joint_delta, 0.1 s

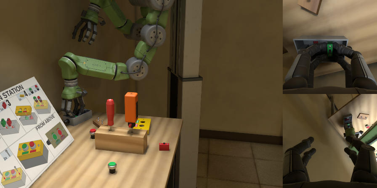R joints -31 -38 96 82 118 147 31, 427 2 354, 42 21 -88, -49 87 -3, 84, tips 18 -50 147, 18 50 147, -18 50 147, -18 -50 147. L joints 2 9 6 89 49 -133 -90, 491 215 30, 0 0 -100, 72 69 0, 12, tips 19 13 145, 18 -14 146, -18 -12 145, -18 12 146. Torso joints 821. Base. Camera 452 1602 579, -19 -93 -31, -98 20 0

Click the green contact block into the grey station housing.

Rt500500500i500501500m500501500r500499500 L500499499499499502498497t500499499i500501500m500501499r500498498 B500500500
